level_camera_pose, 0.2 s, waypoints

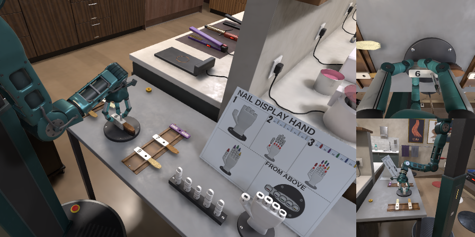R -200 653 753, 0 100 0, 32 0 -95, 26, tips 0 -14 152, 12 7 152, -32 18 153. Base. Camera 701, 5 66 75, 100 -8 0
R450663438500600500532500405026t500500500i500500500m500500500 B500500500

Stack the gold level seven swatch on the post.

R450663438500600500533500405027
